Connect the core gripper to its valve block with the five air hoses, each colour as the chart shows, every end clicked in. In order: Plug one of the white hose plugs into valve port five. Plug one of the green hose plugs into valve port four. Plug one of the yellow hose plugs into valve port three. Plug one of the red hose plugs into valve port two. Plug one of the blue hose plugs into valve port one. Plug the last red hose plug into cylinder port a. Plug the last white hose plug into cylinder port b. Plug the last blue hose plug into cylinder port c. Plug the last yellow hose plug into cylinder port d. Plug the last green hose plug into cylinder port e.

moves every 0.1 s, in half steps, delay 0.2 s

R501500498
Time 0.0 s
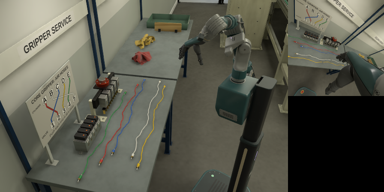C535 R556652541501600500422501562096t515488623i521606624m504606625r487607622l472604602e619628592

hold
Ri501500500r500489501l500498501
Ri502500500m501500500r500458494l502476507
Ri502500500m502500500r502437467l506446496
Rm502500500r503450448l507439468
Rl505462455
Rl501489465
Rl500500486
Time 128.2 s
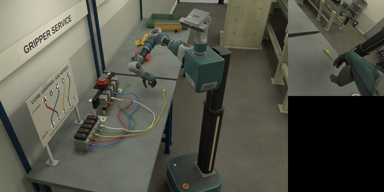C535 R505765657499600508599500514028t515525624i524569625m506569625r490540566l479539559e520687705

R588524543500534500500
R573518534500528500500
R551512524501520498500
R528508512501512498500
hold
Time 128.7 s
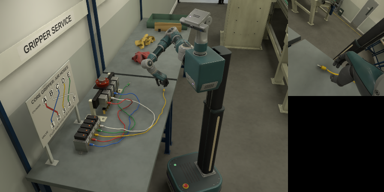C535 R527771668501600508599500484028t515525624i524569625m506569625r490540566l479539559e551691717

hold
hold
hold
hold
hold
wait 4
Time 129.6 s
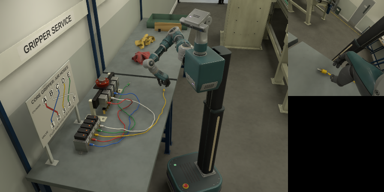C535 R530772669503600508598499479028t515525624i524569625m506569625r490540566l479539559e555691717

hold
R503518507
R505538515498502499500
R505554519498504499500
R504560516e470490499
R504546509e470490496
R502528501
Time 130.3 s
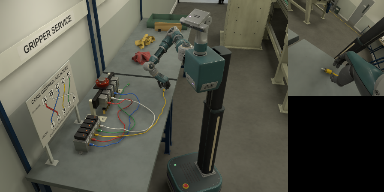C535 R531781673503600507597498477028t515525624i524569625m506569625r490540566l479539559e554690717

R501518498
R502512497
R501506498
hold
Rt500504500i500499500m500498500r500500499
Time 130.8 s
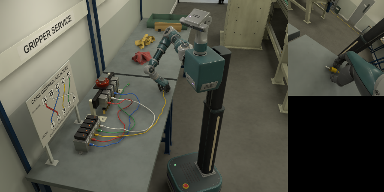C535 R531788673504600507597498478028t515525624i524569625m506568625r490540566l479539559e547689716

Rt501511498i500495499m500495499r500500497l500500498
Rt501517496i499492499m499492498
Rt501515496i499492499m499493498r500500497l501500497
Rt501510497i499494499m500494499r500500497
Rt500503499i500497499m500496499r500500497l501501498
Ri500497499r500500497l500500498
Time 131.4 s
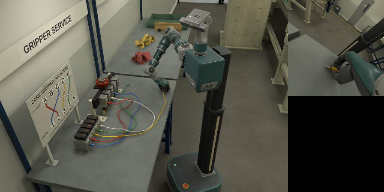C535 R531788674503600507597498477010t516537622i523563625m506563624r490540564l479539557e547689716

Rt500504499i500497499r500500497l500500498
Rt500505499l500500498
Rr500501497l500501498
Rl500501498
Rt500506498m500496499
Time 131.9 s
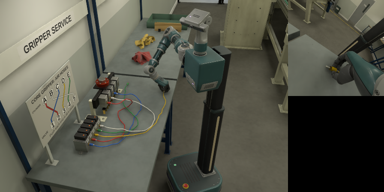C535 R531788673503600507597498477010t516536622i523562624m506562624r490540559l479540553e547689716

Ri500497499r499501499l500501499
hold
Rr500501499
Rr500502499
hold
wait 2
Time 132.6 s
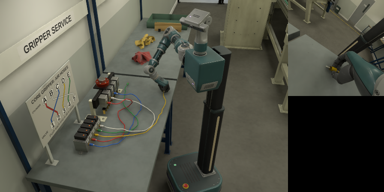C535 R531788673503600507597498477010t516537623i524562624m506561624r490543556l478542551e547689716

hold
hold
hold
hold
hold
R501502498
hold
Rt500507498i499496499m500496499
Rt501508498i499495499m500495499
Rt501510497
Rt501511496i499494498m500494498
Rt501512496
hold
Rm500494498
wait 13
R501500498
hold
hold
Rt500506498i500496499m500496499
hold
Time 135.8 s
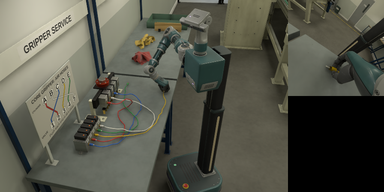C535 R531788673503600507597498477009t516537623i523561624m506561624r490543556l478542551e547689716

Rt500507498m500495499
Rt501510497i499495499m499495498
Rt501512497i499494499m499494498
Rt501513496m499493498
R501498498i499493498
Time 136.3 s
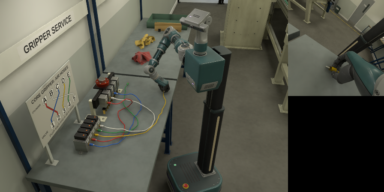C535 R531788673503600507597498477009t516537623i524561625m506561624r490543556l478542551e547689716

R503482499t501513495m500492497
R501464498500496500500t501511496m500493497
R492446493500480500500t500508498i499495499m500494498
R479438488500464500500t500509497i499494498
R450450475500454500500
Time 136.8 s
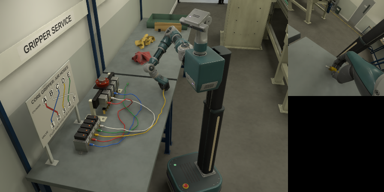C535 R531783673503600507598498480008t516537623i524561625m506560625r490543556l478542551e550689717

R425468462500450500500t501513496i499493498m500493497
R410478456500448500500t501514495i499493498m500492497
R407480456502448501500t500510497i499495499m500494498
R408482455502448501500
R410482456499448502500i499494498
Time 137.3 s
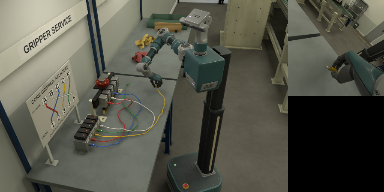C535 R513772666500600507597499525008t516536624i524560625m506560625r490543556l478542551e534690712

R410480456499450502500
R412480457499450502500e430494449
R412480457501448503500e433490444
R409480457501448503500t501513496i499494498m500493497e443490447
R409480457500450500500t501512496e447488445
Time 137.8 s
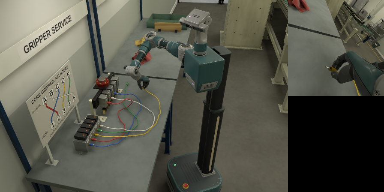C535 R487767654496600505574500567009t516536624i524559625m506560626r490543556l478542551e511691699

R410482460499452502500t501514496i499493498
R412486475501462503500t501515495m499492497
R417490490501476503500t501516494i498492497m499491496
R436494502499488502500t501516494i498491497
R459498506
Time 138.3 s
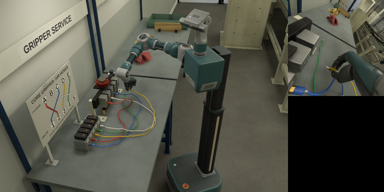C535 R462763645494600503541500591008t516536624i524560625m506560626r490543556l478542551e497688685

R483498506t501514496i499493498m500492497
Rt500511496i499494498m500494497
R503498499
Rm499493497
hold
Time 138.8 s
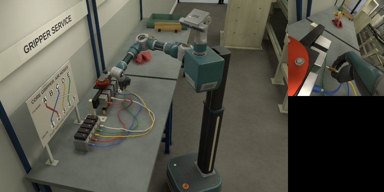C535 R454763646494600502538500593008t516536624i524560625m506559626r490543556l478542551e495688682

Re495486492
Re497480493
hold
hold
hold
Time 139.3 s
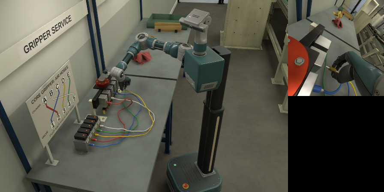C535 R454763646494600502538500592008t516536624i524559625m506559625r490543556l478542551e494686681

hold
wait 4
R491498499500498496500
R481498500499496490500
R479500499500496493500
R483500501
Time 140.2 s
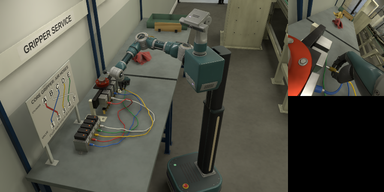C535 R452763647496600502537500593008t516536624i524559625m506559625r490543556l478542551e494685680

R487498502
R489498503
R488498500501502503500
R487498499
R489496498501502503500t501513496i499493498
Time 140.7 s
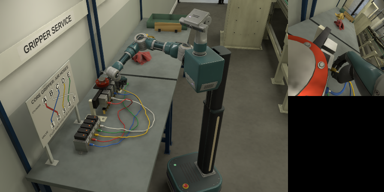C535 R448763647498600502536499593008t516536624i524559625m506559625r490543556l478542551e492685678

R494498499t501514496i499492498m500492497
Rt501516494m500492496
Rt501517494i498491497m500491496
Rt502520493i498489496m500489495
R494498499501500503500t503526489i497486494m500486493
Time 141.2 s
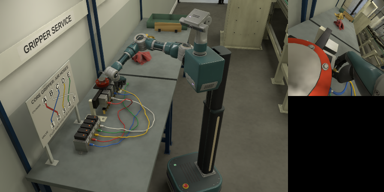C535 R446763647497600502538499593008t515536624i524560626m505559626r490543556l478542551e491686677

R487496499501502505500t503527488i497485494
R482496499500504507500
R479496497500504507500m500485493
R474496496502502508500
R474496496502502508500
R477498496
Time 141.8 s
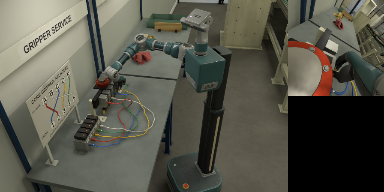C535 R445762647496600503540499592007t514538624i523560626m505560626r490543556l478542551e491686675

R481498496
hold
hold
R488500497498496499500
R495500497498494496500
R505500496498494496500
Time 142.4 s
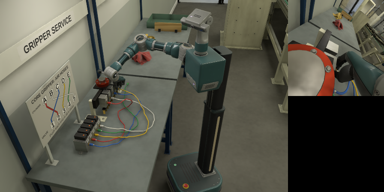C535 R444762647494600504541498591005t513540623i523560626m505562627r490543556l478542551e490686674

R512500496
R513500494t504523490m500484492
Rt502518493i499487496m500487494
Rt501512496i499490497m500490496r500500501l500500501
R508500495500500500500t500507498i499493498m499492497r500499502l501499502
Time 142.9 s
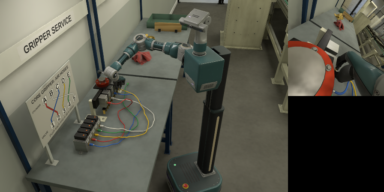C535 R444762647497600503538498592005t516540623i523560626m506560626r490543556l478542551e491686676

R507500497t499504498i498494498m499494497
R502500497t499501499i499497499m499498498r500499502l501499502
R498500499t499493500i499503499m500504499r500500504l501498503
Rt499488501i500508500m500509500r500499504l500499505
Rt499488501i500508500m500509500
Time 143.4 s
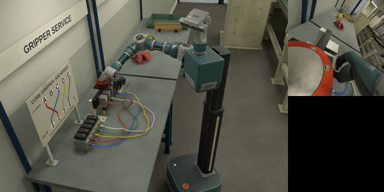C535 R445762647496600503538498592007t516537624i524560626m506560626r490542559l479540554e491686676

Rm500506500r500500502l500500503
Rt500497500m500502500r500500502
R503498499r500500502l500500502
Rr500500502l500500501
Ri500499500
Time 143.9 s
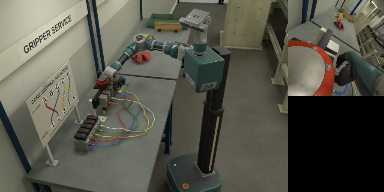C535 R444762647497600503538499592028t515525624i524569626m506569625r490541564l479539559e491686676

Rr500499501
Rr500499501
R505498499
hold
R503498499
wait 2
R512482496
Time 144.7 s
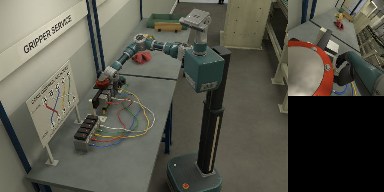C535 R445762647497600503538499592028t515525624i524568626m506569625r490540566l478539560e491686676

R525464494500506500500
R546450493500520500500e509470512
R565450497500536500500e517454519
R568462522502546501500e528464535
R565476555500552500500e542486555
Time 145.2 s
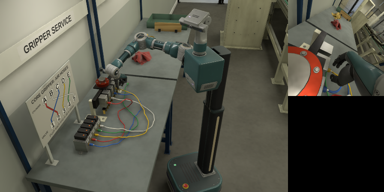C535 R449756646497600503544499590028t515525624i524568626m506569625r490540566l478539560e493682678

R557490583500554500500
R554498597500554500500
R553500599501552498500
R549500597503552499500
R542504593503552499500
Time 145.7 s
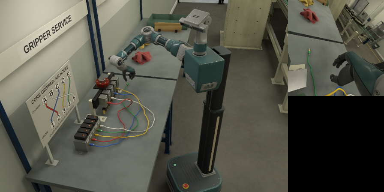C535 R464750660497600505577499564028t515525624i524568626m506569625r490540566l478539560e506679694

R530510586502552501500
R510520573502552501500
R489532561500552500500
R462546545500552500500
R444556532503552499500
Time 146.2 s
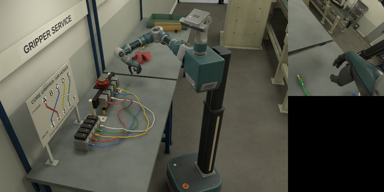C535 R475752685500600507598499520028t515525624i524568626m506569625r490540566l478539560e521685706

R436558522503546499500
R437554516502540501500
R453540509501530503500
R472526504501520503500
R490512501501510503500
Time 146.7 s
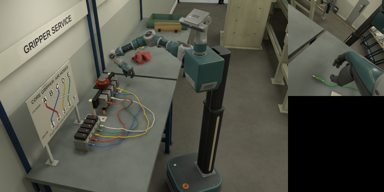C535 R460767696505600507595497470028t515525624i524568626m506569625r490540566l478539560e507689696

hold
hold
hold
hold
R503498499
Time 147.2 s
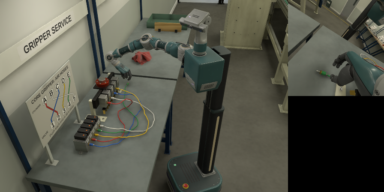C535 R456771697504600507592499461028t515525624i524568626m506569625r490540566l478539560e503692692

hold
R504498498
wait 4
R504516505
R504538512500502500500
R504556516500504500500
R505562515
R505548508
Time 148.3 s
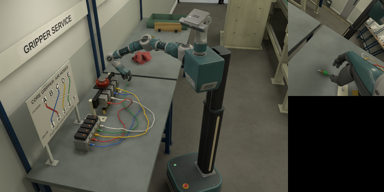C535 R456775698505600506592498460028t515525624i524568626m506569625r490540566l478539560e502694690

R504530500502500501500
R505516499
R505510499
hold
R504500498
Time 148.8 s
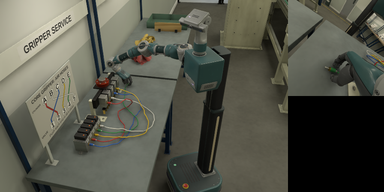C535 R456787701505600507591499459028t515525624i524568626m506569625r490540566l478539560e499702685

hold
Rm500499500
Rt500503500i500496500m500497500
Rt500505500i500494500m500495500
R504500498t500505500i500494500m500495500
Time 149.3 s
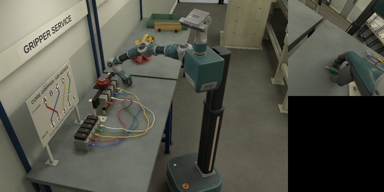C535 R456788701505600507591499459028t515525624i524568626m506569625r490540566l478539560e498703684

Rt500505500i500494500m500495500
Rt500504500i500494500m500495500
Rt500504500i500494500m500496500
Rt500504500i500493499m500496500
Rt500499500i499499499m500496500
